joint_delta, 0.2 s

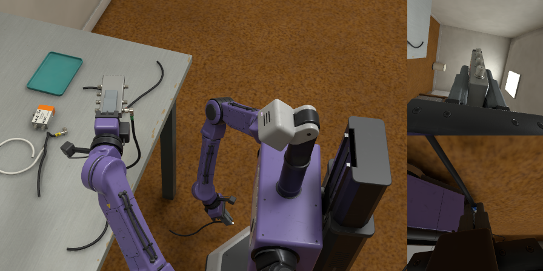R joints 62 43 41 88 -68 -47 48, 186 -281 145, -52 7 -85, 1 -100 -9, 7. L joints 121 34 107 73 -11 -57 -109, 502 2 1108, 14 -99 0, 0 0 100, 24. Torso joints 339. Camera 231 833 2049, 4 -63 -78, -99 -11 4

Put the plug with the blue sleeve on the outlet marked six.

R501500499501500500501493 L477525499548492527483476 T521
